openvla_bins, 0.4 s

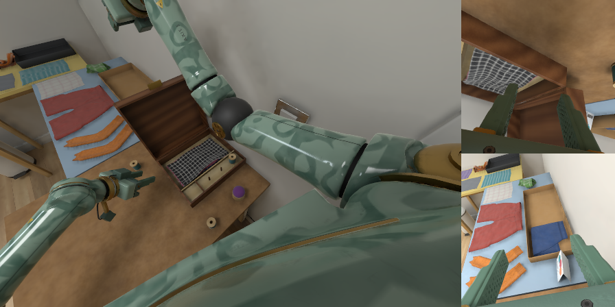R -275 -361 422, -60 -26 76, 73 -56 39, 73. L -307 84 557, 27 -9 96, -92 -32 22, 47. Base. Camera 619, 0 -57 -82

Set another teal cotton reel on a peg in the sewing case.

128 128 128 128 128 128 169 90 122 140 128 124 123 109 128 128 128
